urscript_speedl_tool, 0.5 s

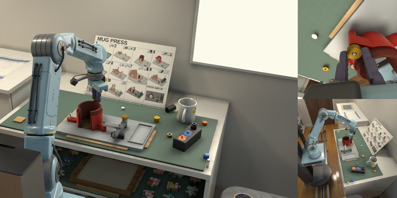R -193 784 1508, 0 100 0, 60 0 -80, 25. Base. Camera 1762, 2 46 89, 100 -5 0

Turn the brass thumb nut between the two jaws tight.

speedl(in_tool([0.004, 0.001, 0.000, 0.00, 0.00, 0.24]), a=5)
rq_move(182)
set_base([0.000, 0.000, 0.000])
